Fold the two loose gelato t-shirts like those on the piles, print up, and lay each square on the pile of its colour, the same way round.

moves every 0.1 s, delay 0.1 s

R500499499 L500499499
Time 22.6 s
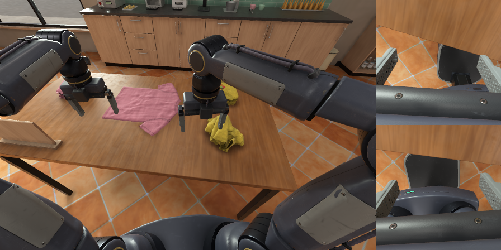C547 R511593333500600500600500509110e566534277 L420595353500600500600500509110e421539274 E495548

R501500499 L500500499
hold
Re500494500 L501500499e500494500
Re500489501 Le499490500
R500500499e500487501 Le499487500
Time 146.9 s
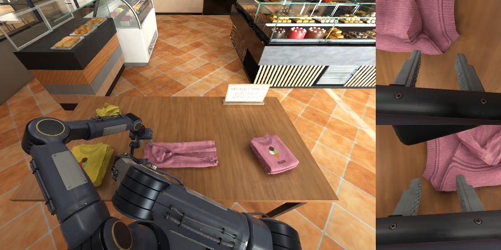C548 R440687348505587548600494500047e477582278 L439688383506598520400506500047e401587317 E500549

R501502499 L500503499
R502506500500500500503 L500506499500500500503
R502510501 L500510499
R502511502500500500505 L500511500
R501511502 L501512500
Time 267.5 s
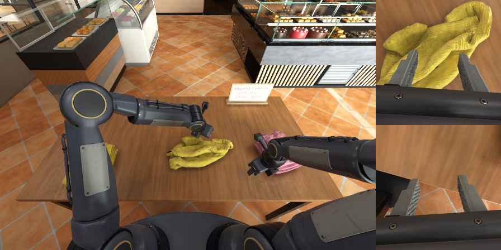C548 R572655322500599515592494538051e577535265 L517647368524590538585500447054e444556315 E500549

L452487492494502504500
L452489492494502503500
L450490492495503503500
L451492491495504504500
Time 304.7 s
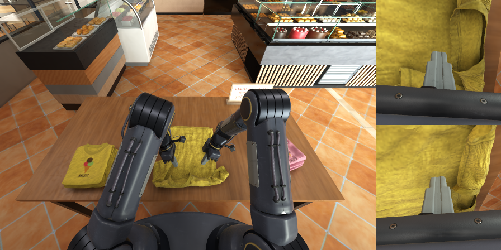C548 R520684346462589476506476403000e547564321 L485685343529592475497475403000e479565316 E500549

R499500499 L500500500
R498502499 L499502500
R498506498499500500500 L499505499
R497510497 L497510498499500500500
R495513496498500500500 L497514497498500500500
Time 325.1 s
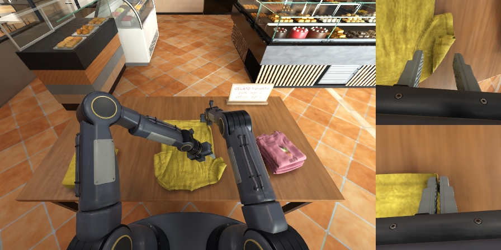C548 R533693429500585553600500500004e539596336 L528673347554583511584445501040e440572326 E500549

L501499497
hold
hold
L505506499500500499500
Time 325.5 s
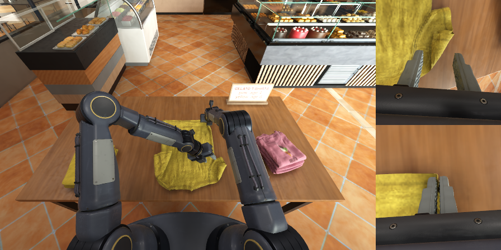C548 R533693429500585553600500500004e540596335 L529672345555583511584445500040e440571326 E500549

L510514499500500497497
L515521498500501495500
L517524498500501494500
L516527498500500495500
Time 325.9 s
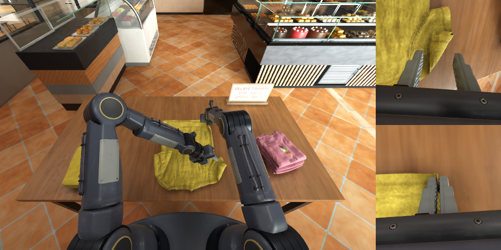C548 R533693429500585553600500500004e540596335 L532678345558581510581442500038e444575328 E500549

L514527497500500495500
L511524497500500496500
L507519498e521510503
L503511499501499499500e516503500
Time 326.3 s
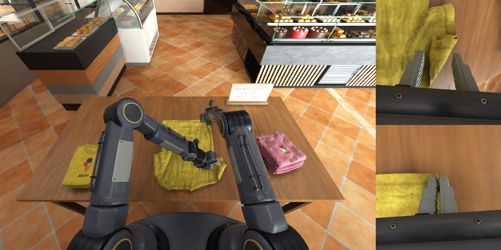C548 R533693429500585553600500500004e539596335 L538689344563577509577436500037e454581332 E500549

Le506502500
L499500499500500500500e498502501
L500499498e498502501
Le498502501
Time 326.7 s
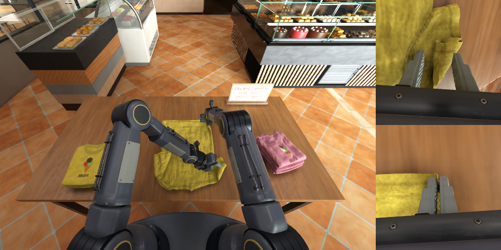C548 R533693429500585553600500500004e540596335 L539692345564576510577436500037e458582331 E500549

hold
L500499499
hold
L502500498500500498500
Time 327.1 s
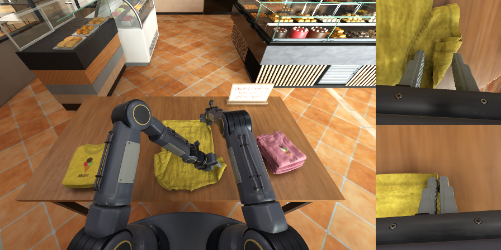C548 R533693429500585553600500500004e539596335 L539691344564576510577436500037e458582331 E500549

L504501496500500497500
L507501496500500496500
L509501496500500495500
L510500497
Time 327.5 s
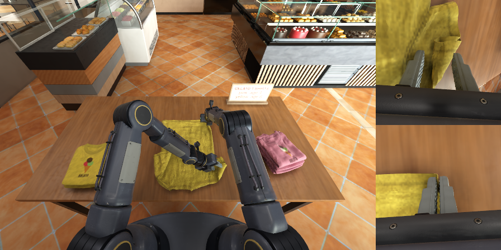C548 R533693429500585553600500500004e540596335 L541692344567574510574433500037e460583332 E500549

L510500497500500498500
L511500498
L511500499500500499500
L509500499
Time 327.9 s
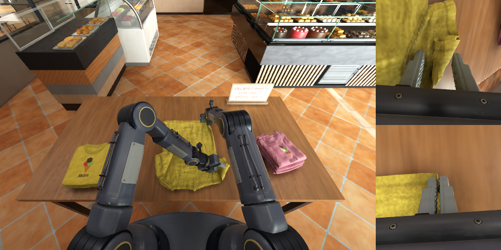C548 R533693429500585553600500500004e540596335 L545692343569572509572430500037e462584332 E500549

L506500499
L504500499
hold
hold
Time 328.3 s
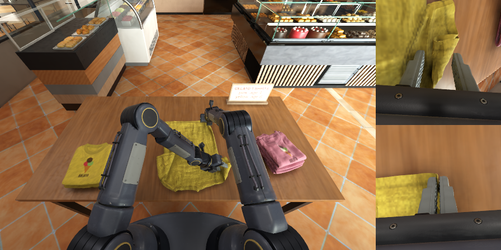C548 R533693429500585553600500500004e540596335 L548692343570571509571430500037e464585332 E500549

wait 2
L500500499500500502503
L501500499500500505505
L502501499501500509500
L503501499501500511508
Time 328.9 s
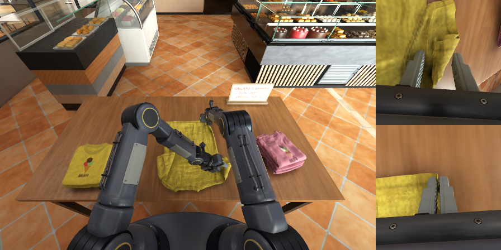C548 R533693429500585553600500500004e540596335 L548692343567573509574432500037e465584331 E500549

L503500499500500513500
L501503499500500514500
L502502499500500514500
L502502498500500514500
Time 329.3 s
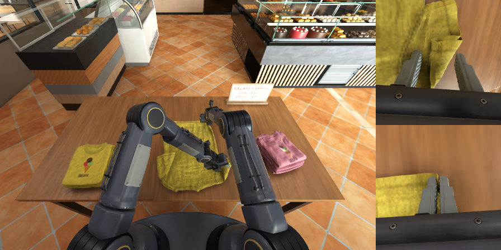C548 R533693429500585553600500500004e540596335 L549692344553584510584446500045e471581329 E500549

L501502498500500514500
L501502499500500514500
L501502499500500513500
L501503499500500513500e516507497
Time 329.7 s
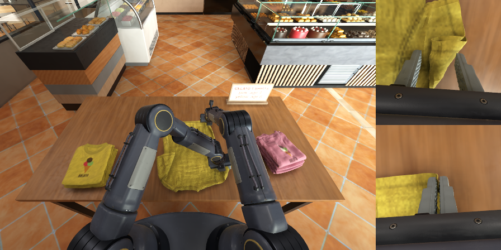C548 R533693429500585553600500500004e539596335 L550694343535593509594465500045e477581327 E500549

L500502499500500510500
L500502499500500507500
L499501500501500504500
hold
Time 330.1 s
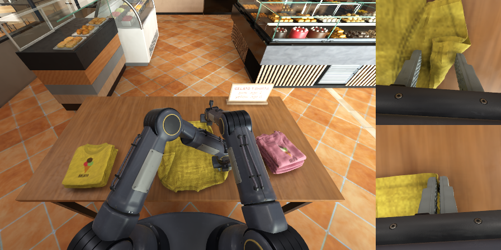C548 R533693429500585553600500500004e539596335 L550695343521597509598479500045e482584326 E500549

L499499499
L499499499500500500494
hold
hold
hold
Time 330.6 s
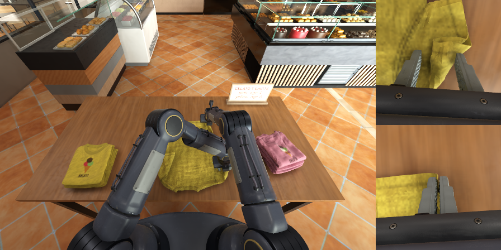C548 R533693429500585553600500500004e539596335 L550695343519598510598481500045e483584325 E500549

hold
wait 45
L499499499500500499493
L498499499
L496500499500500498490
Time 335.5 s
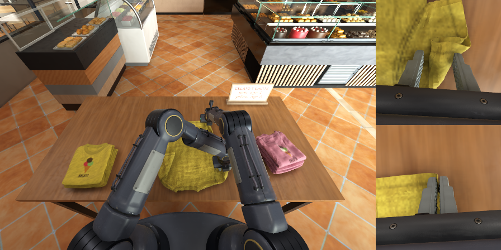C548 R533693429500585553600500500004e539596335 L550695343520598510598480500039e483584325 E500549

L496500499500500496493
L495499499500500494490
L495499500500500493500
L495499499500500492493
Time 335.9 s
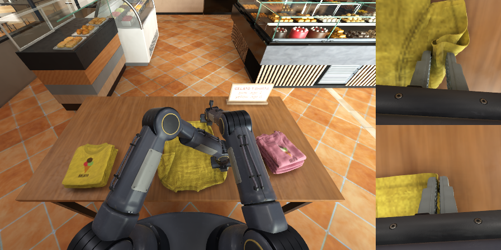C548 R533693429500585553600500500004e539596335 L549695343525596510597475500019e480583326 E500549

L495499499500500491500
L495499499500500490495
L495500499500500490500
L496500499500500491495
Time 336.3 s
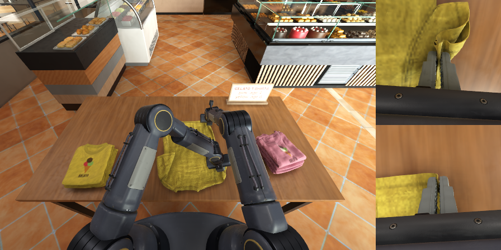C548 R533693429500585553600500500004e539596335 L547695343537593509593463500005e475582328 E500549

L496499499500500493500
L496499499500500494500
L497499499500500495500
L498499499500500496500
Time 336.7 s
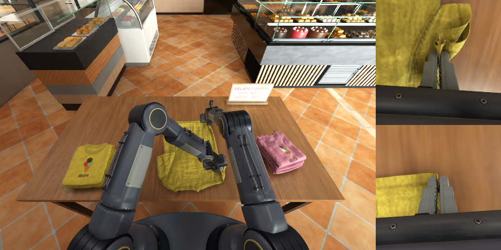C548 R533693429500585553600500500004e539596335 L545695343547588509588453500003e471581329 E500549

hold
hold
hold
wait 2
Le499502501
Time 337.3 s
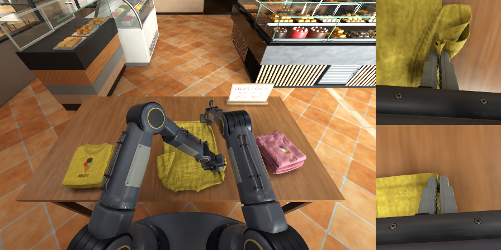C548 R533693429500585553600500500004e539596335 L545695343549586509587450500003e470582329 E500549

Le495504503
Le491507505
Le487510507
Le487511507
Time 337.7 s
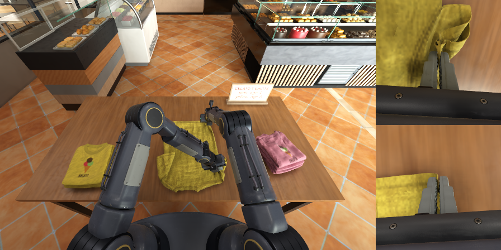C548 R533693429500585553600500500004e539596335 L545695343549586509587450500003e468582330 E500549

Re506503502 Le491508505
Le495505503
Re512503502 Le498503502
Le499502501
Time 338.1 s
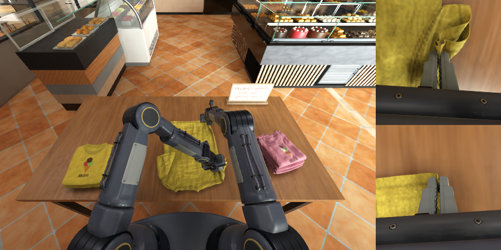C548 R533693429500585553600500500004e541596336 L545695343549586509587450500003e465584331 E500549

Re510504502 L500497498501499501500e503497498
R499498499 L500493498502497501500e509489494
R499497499 L499488497504496502500e520476485
R497496499501499499500 L498482495504494504500e526467476
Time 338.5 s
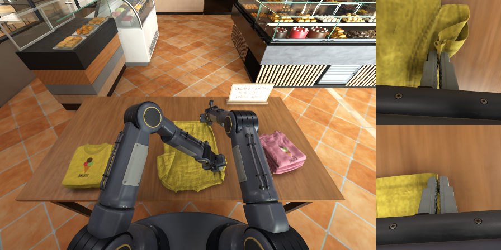C548 R533693429500585553600500500004e545596336 L545693343548587513588452502003e470579328 E500549

R496496499501500498500 L497476493505492505500e519468476
R495493499501500497500 L495473492506490505500e507472480
R494492499501500496500 L491471493506490504500e501474482
R493492499501500496500 L488471492505490504500
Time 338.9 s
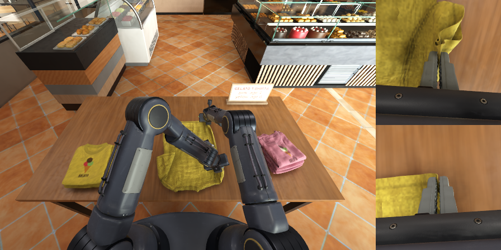C548 R532691429502584554600497500004e542595336 L543683341540588524590457508003e475569321 E500549

R491491499501500495500 L486470492505490504500
R490490499501500495500 L483472491505490504500
R489489499502500494500 L481473492504491503500
R488489499502500494500 L481474494503491501500
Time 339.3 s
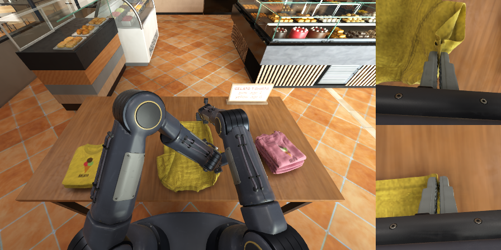C548 R528688429508583555600491500004e536593334 L537672338531588535590461518003e473558312 E500549

R487489498502499494500 L479475495502491501500
R487490499502499493500 L478477494502491501500
R486492499503500493500 L475482494502491500500
R486495499503500493500 L473490494501490499500
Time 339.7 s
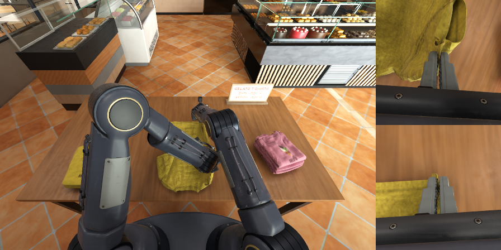C548 R522684429516580558598481500004e525592331 L527661336525587543587461529003e466548303 E500549

R487498499503499493500 L472499495500489497500
R491502499502499493500 L475506497499490496500
R493503499502500495500 L481508498499493497500
R496503499502500497500 L486508499499495498500
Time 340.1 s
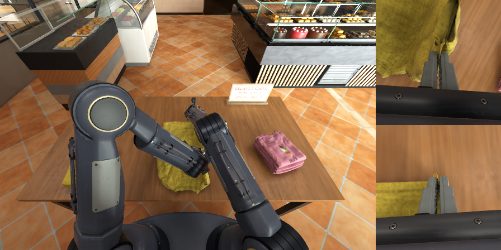C548 R519684429522577560596472501004e519595330 L518662335523586545581457540003e462546302 E500549

R498501499 L492505499499497499500
R499500499500500499500
hold
hold
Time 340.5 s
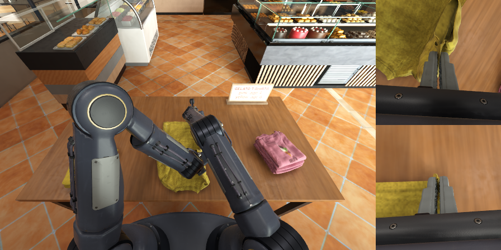C548 R517685429523576561596470500004e516596329 L515664335522586545579457543003e460547303 E500549

hold
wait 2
R499500499501500499500 L496504498500498499500e487511516
R498501499501499498500 L492509498499496498500e470524532
R495503500501499497500 L486513499499494496500e453541546
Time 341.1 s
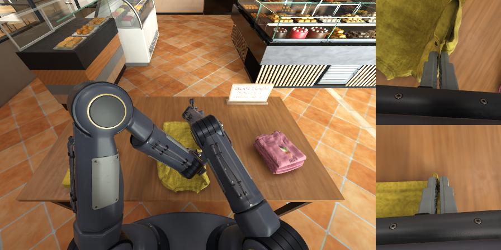C548 R517685429524576561595470500004e515597329 L514664335522586545579457544003e459548306 E500549

R494504500501499496500 L484514499499494495500e444554549
R493505499502500495500 L481516500499492494500e440566545
R492505499503500495500 L479519500498491493500e439574535
R492505499502499495500 L477520499498490492500e443576522
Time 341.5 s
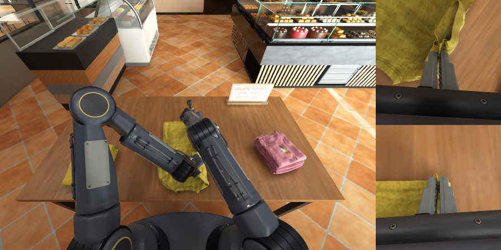C548 R515687429527573562594465500004e512600328 L508670335523586546572453551003e438568324 E500549

R493505499502499495500 L477521499499490493500e447572512
R492504499502499495500 L476521499499490494500e455565501
R492505498502499495500 L477521499499491495500e461553494
R492504499502499495500 L476522499499491496500e464548489
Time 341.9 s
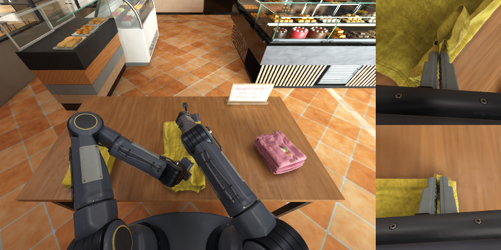C548 R512689429531570565591459500004e508606326 L499679335526584547559448561003e417597330 E500549

R493505499502499496500 L477522499500492496500e466545485
R492505499502499496500 L477522498500492496500e465545479
R493504499502499496500 L478519498500493497500e468543475
R494503498501500497500 L482516498500494497500e474535476
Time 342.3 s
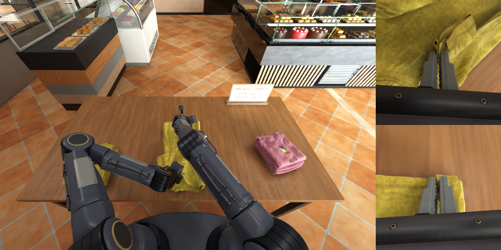C548 R508692429534566567588453500004e505612325 L489688335525583550548445568003e402617323 E500549

R496501499501500498500 L487511499500495498500e482524481
L493506499e490515488
Le496506495
L500500499
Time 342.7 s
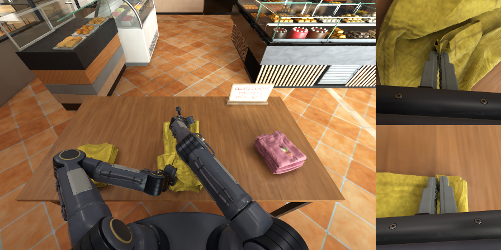C548 R506692429536564568587451500004e504615324 L483693335524582551542444571003e394628315 E500549

hold
hold
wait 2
R502499499 L502499499500499500500
hold
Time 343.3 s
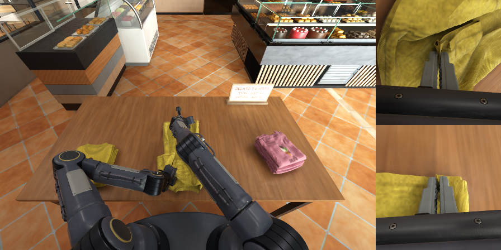C548 R506693429536564568587451500004e504615324 L483693335524583551542444571003e393629315 E500549

hold
hold
R502498499 L503497499
R503497499 L505495498500501500500e501505500
R504497499 L508494498e501510500
